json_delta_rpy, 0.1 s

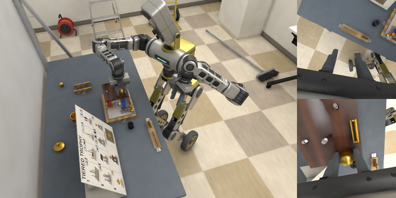R 404 -61 168, 0 0 -100, -88 48 0, 34. L 333 287 293, 28 -9 -95, -29 -96 0, 42. Base. Camera 943 733 1106, -47 -49 -73, -69 72 -4

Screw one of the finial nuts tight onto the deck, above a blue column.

{"right": {"rotation": {"roll": 0.0, "pitch": 0.0, "yaw": 0.2}, "grip": 0.00}}
